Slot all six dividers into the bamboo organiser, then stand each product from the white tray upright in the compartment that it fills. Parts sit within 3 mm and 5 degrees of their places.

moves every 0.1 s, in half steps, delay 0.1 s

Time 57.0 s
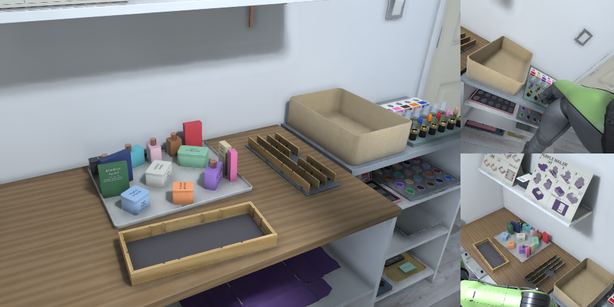C529 R679607524500600500474500597096t515488623i521606624m504606625r487607622e712495476

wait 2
Ri501500500r500489501
Ri502500500m501500500r500458494
Rm502500500r502436467
Rm502500500r503447447
Ri501500500r502475456
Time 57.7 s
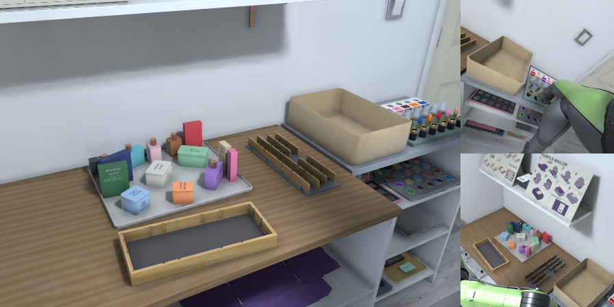C529 R679607524500600500474500597096t515488623i523605624m505606625r488565615e712495476

Rr501495477
Rr500499493
Rr500500495
R500494500r500501496
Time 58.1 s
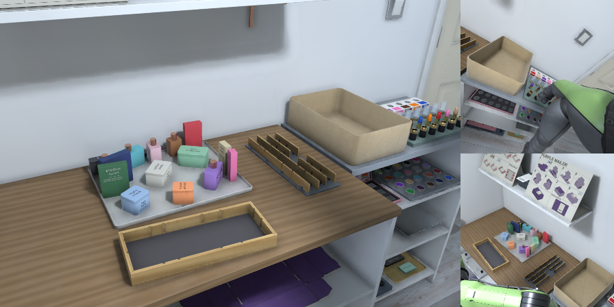C529 R679607524500600500474500597096t515488623i524605624m506606625r490539570e712495476

R500480500e500480500
R500464500e500464500
R500450498e505456495
R500446498e507452495
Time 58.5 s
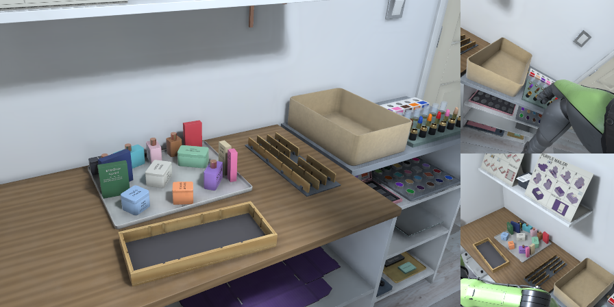C529 R679603525500600500474500597096t515488623i524605624m506606625r490540566e712491476

R500448498e504454497
R500460500e495456505
R500476500e495472505
hold
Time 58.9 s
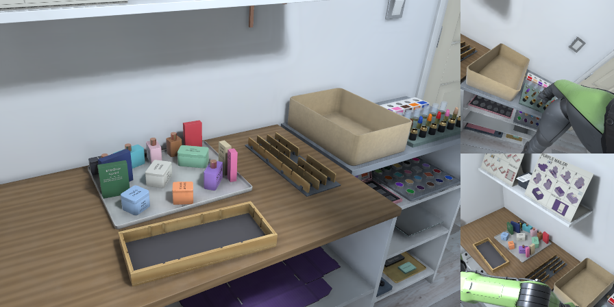C529 R679592524500600500474499597096t515488623i524605624m506606625r490540566e712481475

hold
hold
hold
hold
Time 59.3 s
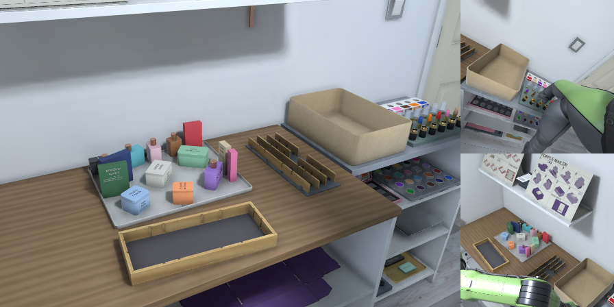C529 R679591524500600500474500597096t515488623i524605624m506606625r490540566e712480476

B500500502
B500500508
B501500517
B502500527
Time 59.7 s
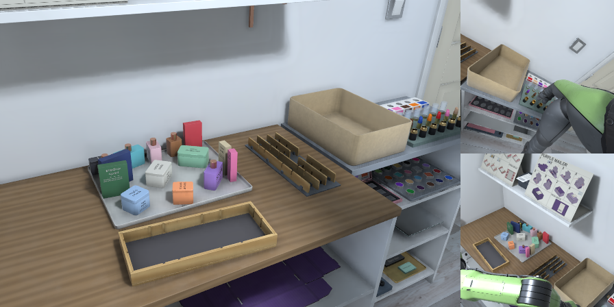C529 R677591525500600500473500596096t515488623i524605624m506606625r490540566e711480476

B502500535
R496500503 B502500543
R496500501 B503500551
B503500558
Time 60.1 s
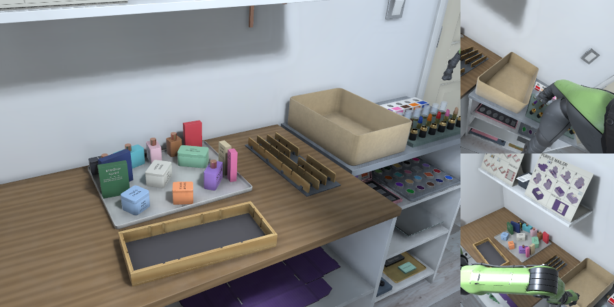C529 R661591531500600500462500593096t515488623i524605624m506606625r490540566e702480485

B503500564
R498500500 B504500569
R498498498 B505500575
B505500578
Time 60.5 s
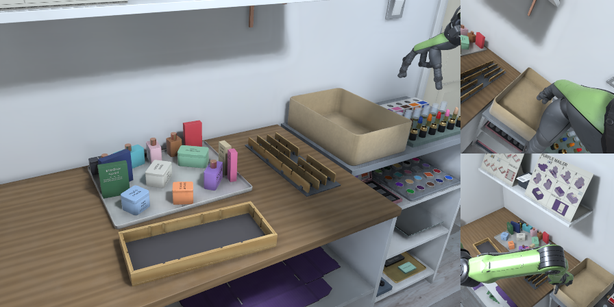C529 R631591535500600500445500584096t515488623i524605624m506606625r490540566e681480498

B504500582
B504500584
B505500585
B505500584
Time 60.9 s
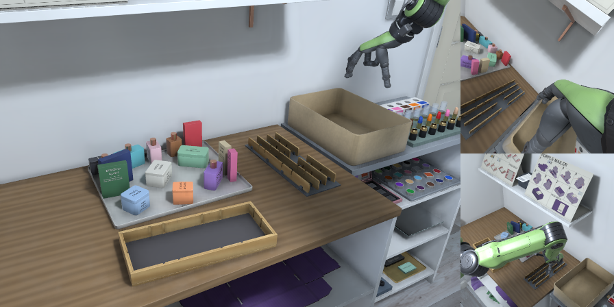C529 R594591533500600500427500568096t515488623i524605624m506606625r490540566e651479509

R498500500 B505500583
B504500582
B504500580
B504500576
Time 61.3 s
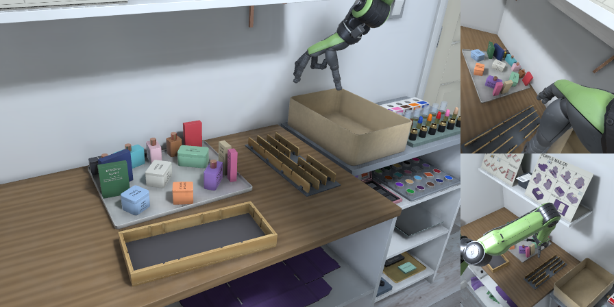C529 R557591522500600500412500548096t515488623i524605624m506606625r490540566e619479512

B505500570
B504500564
B503500558
R502500500 B503500551
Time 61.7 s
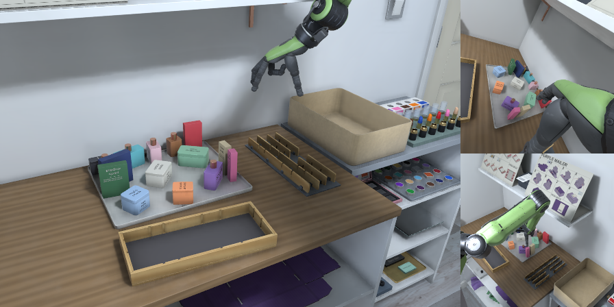C529 R530591506500600500405500530096t515488623i524605624m506606625r490540566e591479509

R504498499 B503500543
B502500535
B501500527
R502500502 B501500518
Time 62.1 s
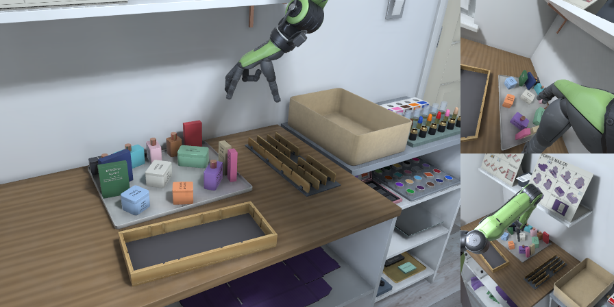C529 R516591494500600500402500518096t515488623i524605624m506606625r490540566e575480504

B501500508
R502500502
hold
hold
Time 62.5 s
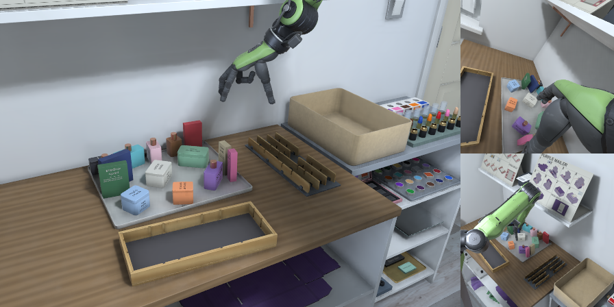C529 R513591492500600500401500515096t515488623i524605624m506606625r490540566e571480503

hold
hold
R506504511502494498500t500505501i500491501m500494500
R516512528501486496500t500512501i500485501m500488500
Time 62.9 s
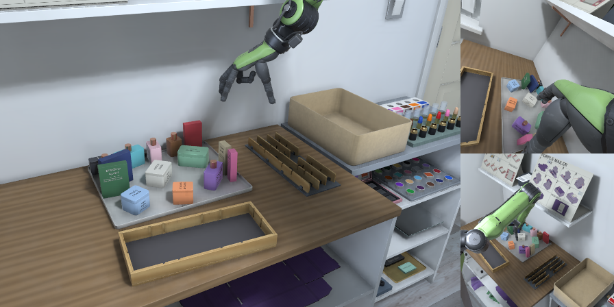C529 R514591492500600500401500515096t515488623i524605624m506606625r490540566e571480503

R528520548503478495500i500486501m500488500
R539526564503470495500t500513500i500489500m500488500
R547530574506464497500t500513500i500489500m500488500
R550532578506460499500t500514500i500489500m500488500
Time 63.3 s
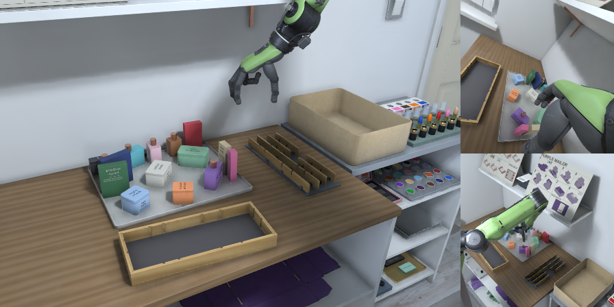C529 R520596504503600502400503497072t515502624i524588626m506592625r490540566e582486510

R556532579508458500500t500513500i500489500m500488500
R560532576511458504500t500512500i500488500m500488500
R561530572512460508500t500510500i500488500m500488500
R558526566512464508500t500509500i500487500m500488500
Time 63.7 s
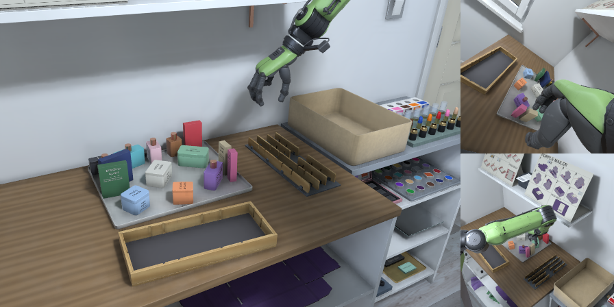C529 R532603520499600509405502468042t515518624i524573626m506576625r490540566e598497517

R545518550512474508500t500509500i500488500m500488500
R530512531509484506500t500510500i500493500m500489500
R515506513505492503500t500509500i500496500m500495500
Rt500504500m500496500
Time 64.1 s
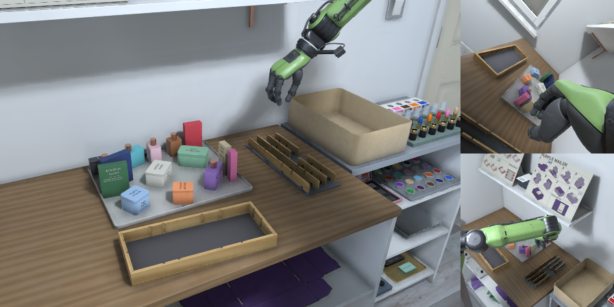C529 R540606530491598515412500452018t515529624i524561626m506562626r490540566e608504518

Rt500503500
Rt500503499i500497499m500496499r500500499
Rt500500499i500499500m500499500r501500500
R498506500t500501500r501500500e496506501
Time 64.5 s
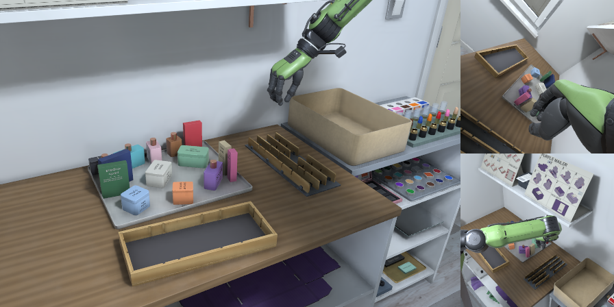C529 R540606530491598515412500452010t515533624i524559625m506559625r490540566e608505518

R498516500i500501500m500501500r500500501e496516501
R500528500r499500500e498528500
R500538500e498536500
R500548500e500542500
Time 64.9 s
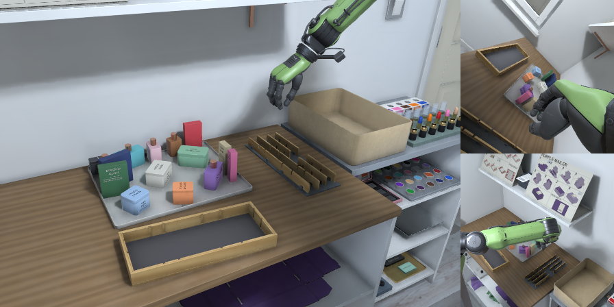C529 R540611530492598515412500452011t515534624i524559625m506559625r490540566e608508518

R498554500e500546500
R498556500e500546500
R498554500e500546500
R496552501498498500500e500546500
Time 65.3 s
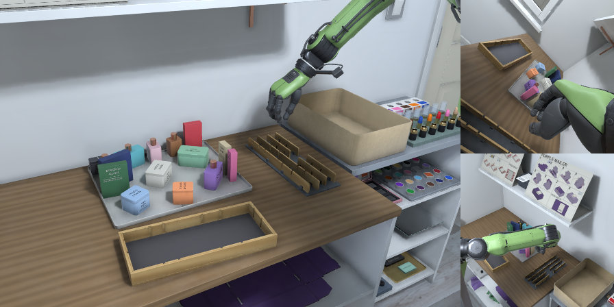C529 R541621530492598516412501452011t515534624i524559625m506559625r490540566e608518518

R496548501e498544500
R496552501e500544500
R496552501e500546500
R496550501e500544500
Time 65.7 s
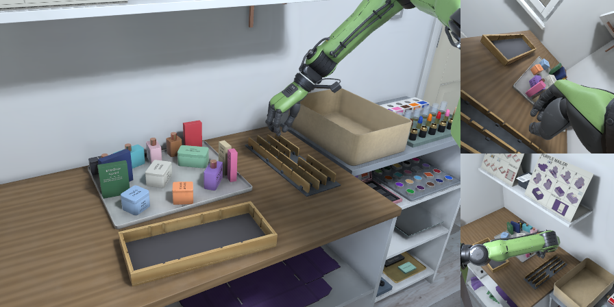C529 R541632530492598516412501452011t515534624i524559625m506559625r490540566e608528518

R494550503e500544500
R494548503e500544500
R496550501e500544500
R496552501e500546500
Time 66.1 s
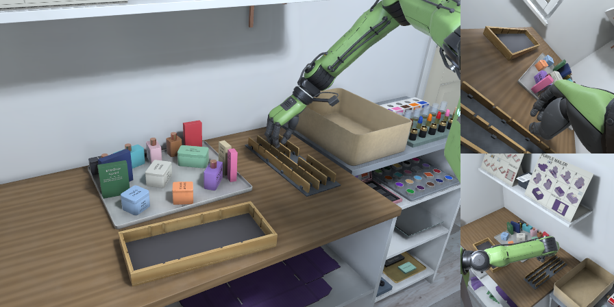C529 R540641530492598516412501452011t515534624i524559625m506559625r490540566e608538518

R496552501e500546500
R496552501e500546500
R496548501e500544500
R496540501e498542500
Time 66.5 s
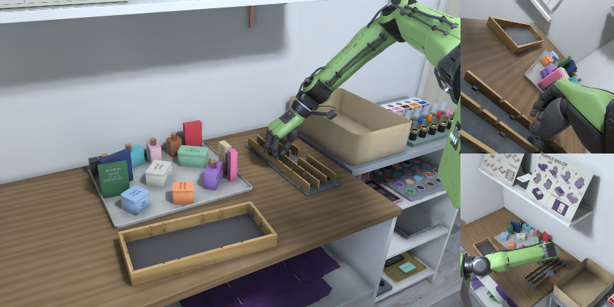C529 R541651530492598516412501452011t515534624i524559625m506559625r490540566e608548518

R496528501e498532500
R498514500e498516500
hold
hold
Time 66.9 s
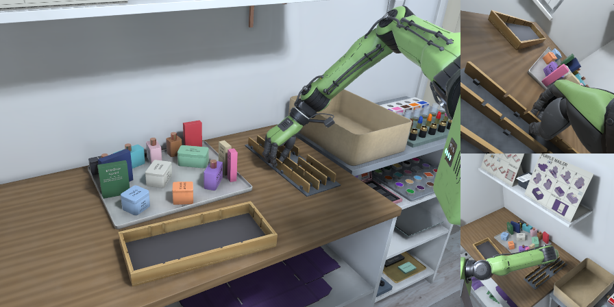C529 R540657531492598515413500451011t515534624i524559625m506559625r490540566e608555518

Rt500506500i497494500m498495500
hold
Rt500505500i498496500
hold
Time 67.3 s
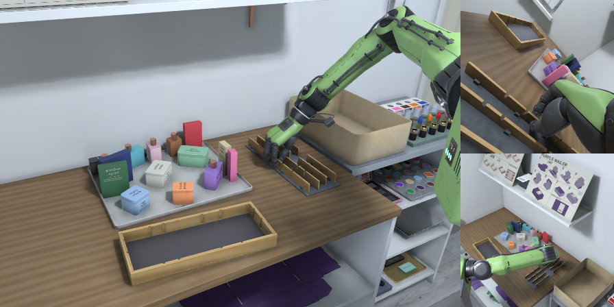C529 R540656531492598515413500451002t515538625i521555626m504555625r490540566e608555518

Rt500503500i500499499
Rt500504499i500498499m500498500
Rt500505499i500497499m500497500
Rt500505498i499496499m500496499
Rt500506498
Rt500506497i499496499m501496498
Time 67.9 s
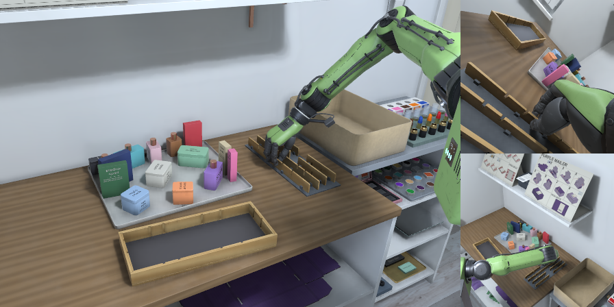C529 R540656530492598515413500451001t515539625i521554625m504554626r490540566e608555518

Rt500507497m501497497
Ri500496499
hold
R500492500e500492500
R500478500e500478500
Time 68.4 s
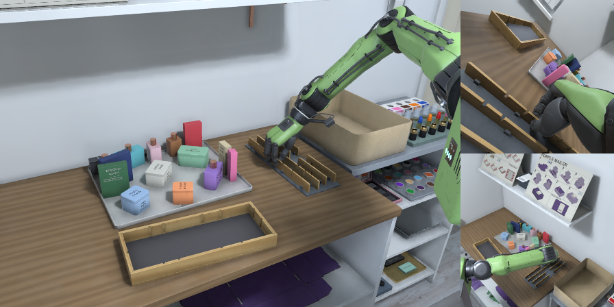C529 R540656530492598515413500451000t515539624i521554626m505554625r490540566e608555518

R500462500e500464500
R502450498e500456500
R502442498e498452500
R502444498e498452500
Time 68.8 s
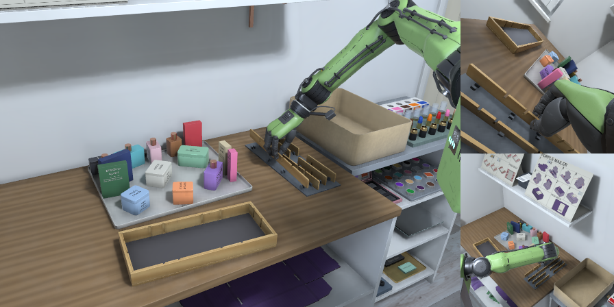C529 R540650531491599515413500451000t515539624i521554626m505554624r490540566e608548518

R504448499e498454500
R504450499e500454500
R504448497e500454500
R504448497e500454500
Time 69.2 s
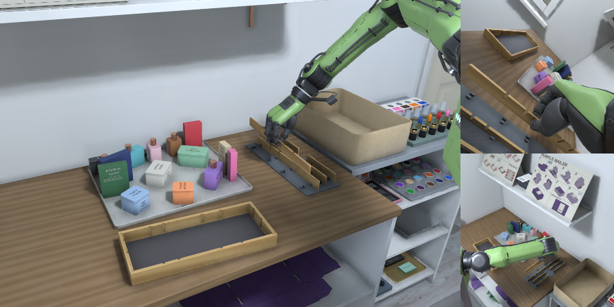C529 R540639531491599514413499451000t515539624i521554626m505554624r490540566e608538518

R504450497e500454500
R504460497e502456500
R504474497e502470500
hold
